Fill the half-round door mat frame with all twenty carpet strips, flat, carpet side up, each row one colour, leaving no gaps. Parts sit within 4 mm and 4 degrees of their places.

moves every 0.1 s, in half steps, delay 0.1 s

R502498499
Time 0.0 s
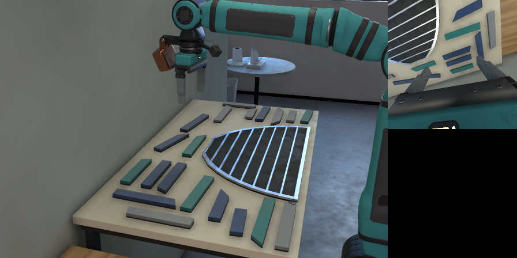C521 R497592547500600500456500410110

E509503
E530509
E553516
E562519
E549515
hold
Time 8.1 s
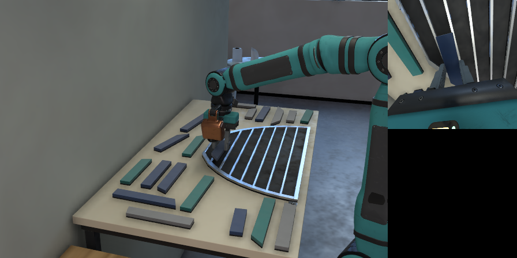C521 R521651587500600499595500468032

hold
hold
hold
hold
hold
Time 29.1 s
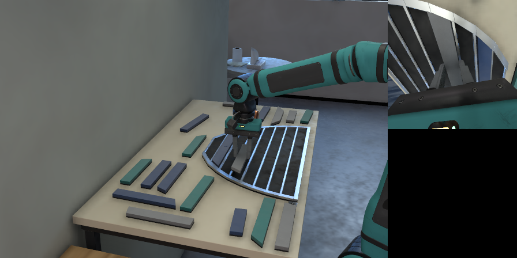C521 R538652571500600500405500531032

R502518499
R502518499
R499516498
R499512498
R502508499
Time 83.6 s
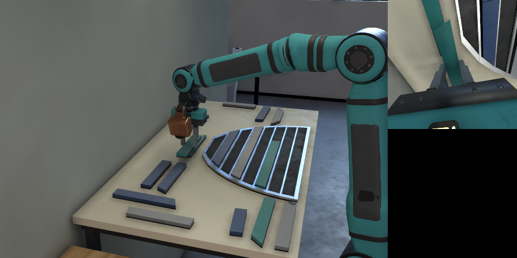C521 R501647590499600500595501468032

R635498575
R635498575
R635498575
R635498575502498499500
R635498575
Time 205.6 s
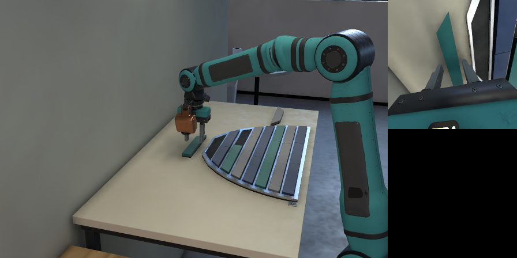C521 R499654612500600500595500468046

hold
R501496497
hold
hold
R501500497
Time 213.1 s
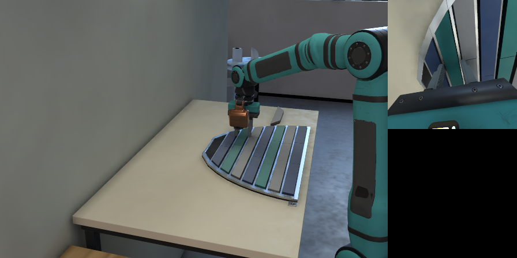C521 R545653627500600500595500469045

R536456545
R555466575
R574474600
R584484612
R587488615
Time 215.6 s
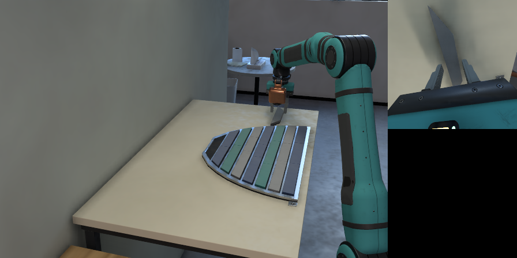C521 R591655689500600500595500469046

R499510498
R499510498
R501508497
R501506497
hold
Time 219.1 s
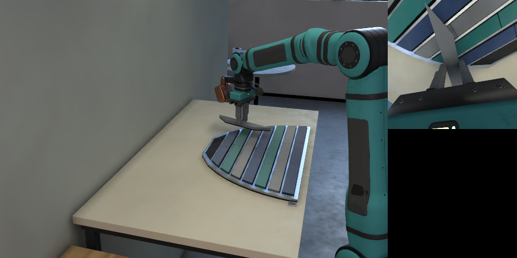C521 R541647635500600500424500435032

R415500403502608501500
R414504404500606500500
R422510412500596500500
R437514427500580502500
R457514447500558502500
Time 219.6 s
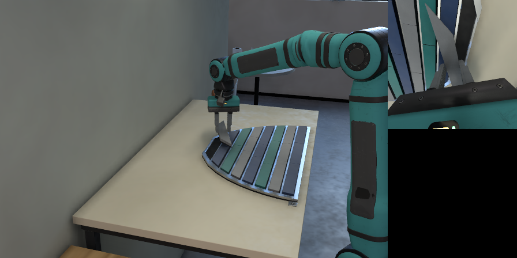C521 R522648615501600501400501509032

R473510465498536500500
R486504483498518500500
R494500493500508500500
hold
hold
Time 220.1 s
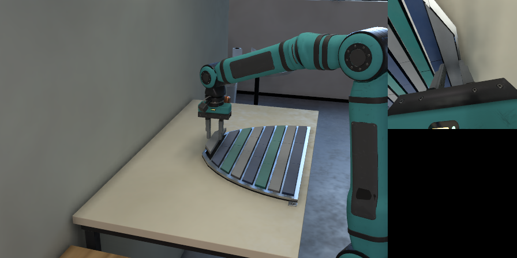C521 R517651609500600500405500531032

hold
hold
hold
R501504497
R501512497
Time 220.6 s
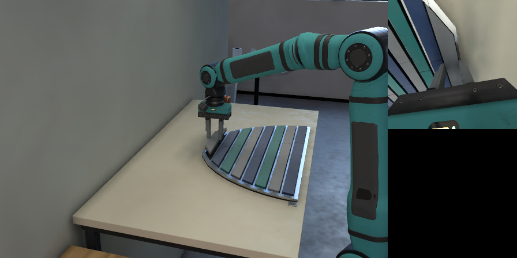C521 R517650609500600500405500531032

R501516497
R501516497
R501512497
R501508497
R499508498
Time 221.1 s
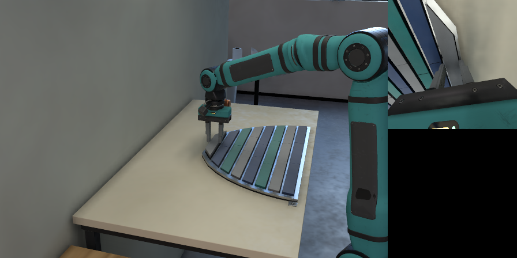C521 R517654609500600500405500531032

R499508498
R499508498
hold
R501498497
hold
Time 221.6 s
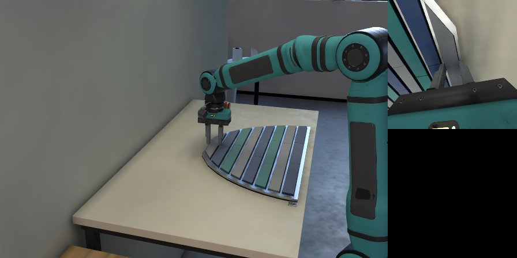C521 R517656609501600500405500531032

hold
hold
hold
R501498497500500500515
R501498497500500500507
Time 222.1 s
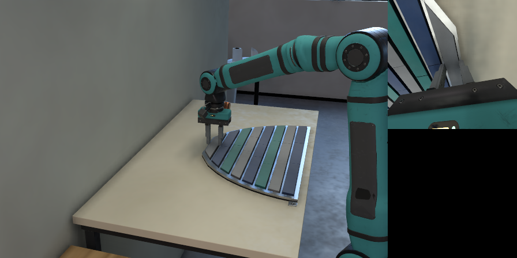C521 R517656609500600500405500531032

hold
hold
hold
hold
R499488498
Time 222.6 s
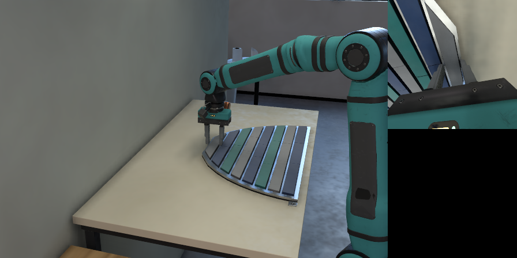C521 R517656609501600500405500531039

R499468498
R506454500500500500540
R520450502500500500540
R540442508500500500531
R561422514
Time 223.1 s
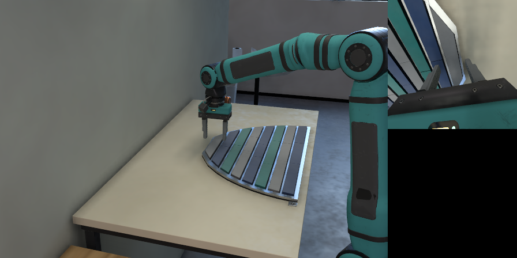C521 R519649609501600500405500531079

R578402521
R589392522
R592388523
R593386522
R593386522
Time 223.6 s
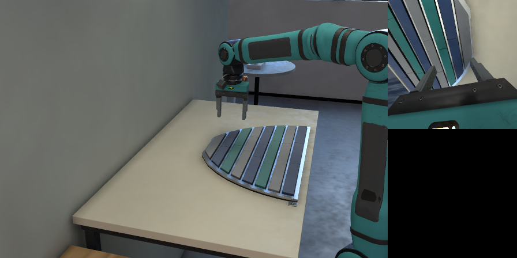C521 R537627614500600500405500531080

R593386522
R593388522
R592390523500500500500
R582400520
R568416516
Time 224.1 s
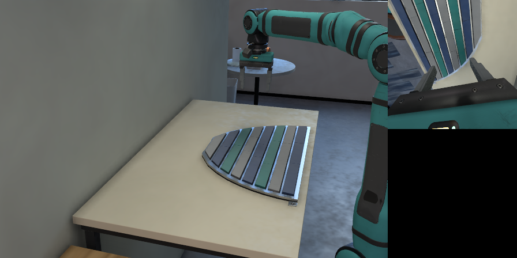C521 R557602620499600500405499531080

R548440512
R532462507
R518480503
R508490499
hold
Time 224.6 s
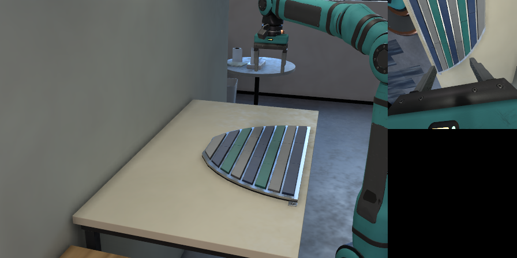C521 R566592622500600500405500531080

hold
hold
hold
hold
hold
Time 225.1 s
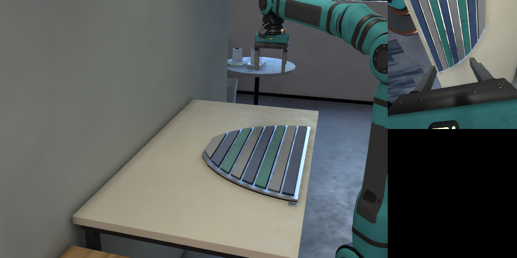C521 R566592622500600500405500531080

hold
hold
hold
hold
hold
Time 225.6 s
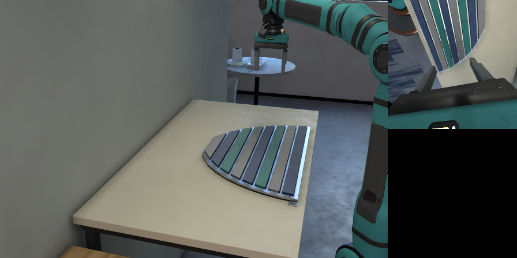C521 R566592622500600500405500531080

hold
hold
hold
hold
hold
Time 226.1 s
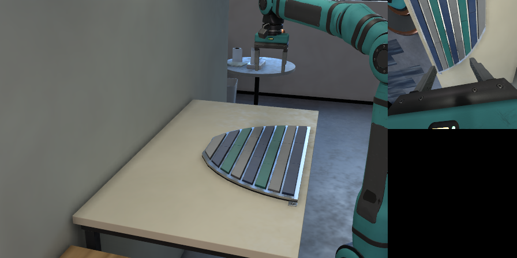C521 R566592622500600500405500531080

hold
hold
hold
hold
hold
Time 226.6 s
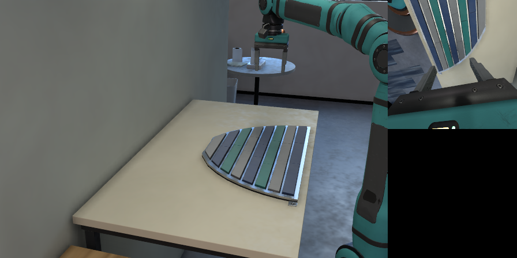C521 R566592622500600500405500531080

done
